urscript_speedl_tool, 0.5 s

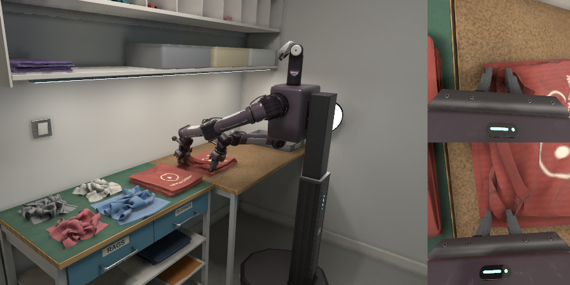R 16 679 1800, -31 93 21, 57 0 82, 28. L -185 676 1904, -19 82 54, 68 -29 68, 26. Base. Camera 1517, 1 28 96, 100 -3 0

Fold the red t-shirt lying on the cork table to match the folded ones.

speedl(in_tool([0.000, -0.008, -0.001, 0.00, 0.00, 0.00]), a=5) # right
rq_move(189) # right
speedl(in_tool([-0.001, -0.009, -0.003, 0.00, 0.00, 0.00]), a=5) # left
rq_move(194) # left
set_base([0.000, 0.000, 0.000])
